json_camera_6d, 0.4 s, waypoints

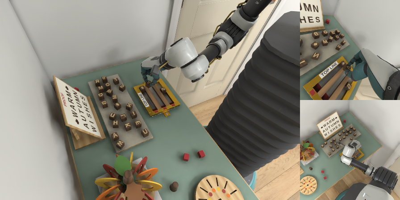R -4 -75 733, -8 63 77, -74 -56 38, 7, tips 15 31 124, 15 61 126, 6 45 62, -10 43 55, -22 42 51. Base. Camera 597, 8 -63 -78
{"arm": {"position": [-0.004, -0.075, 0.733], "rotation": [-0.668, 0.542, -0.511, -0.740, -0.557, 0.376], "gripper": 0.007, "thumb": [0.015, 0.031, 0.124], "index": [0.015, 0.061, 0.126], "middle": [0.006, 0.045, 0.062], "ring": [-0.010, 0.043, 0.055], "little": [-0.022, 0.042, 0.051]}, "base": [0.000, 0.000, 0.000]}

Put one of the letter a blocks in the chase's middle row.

{"arm": {"position": [0.003, -0.089, 0.763], "rotation": [-0.888, 0.317, -0.332, -0.454, -0.713, 0.534], "gripper": 0.000, "thumb": [0.016, 0.042, 0.121], "index": [0.018, 0.049, 0.121], "middle": [0.006, 0.045, 0.062], "ring": [-0.011, 0.044, 0.055], "little": [-0.021, 0.041, 0.051]}, "base": [0.000, 0.000, 0.001]}
